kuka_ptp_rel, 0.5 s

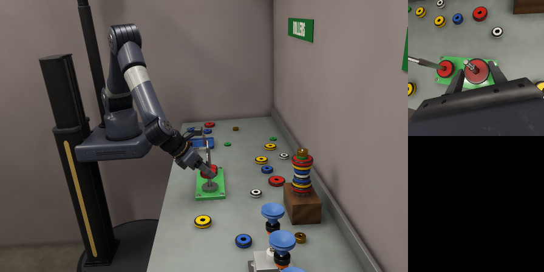R joints 60 53 83 54 52 61, 438 -368 85, 60 24 -76, 37 -93 0, 57. Torso joints 520. Base. Camera 487 -1329 580, -5 93 -36, 100 2 -9

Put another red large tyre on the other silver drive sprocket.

PTP_REL {A1 -0.04, A2 4.63, A3 -0.81, A4 2.58, A5 -2.09, A6 -4.00}
GRIP(68.5)
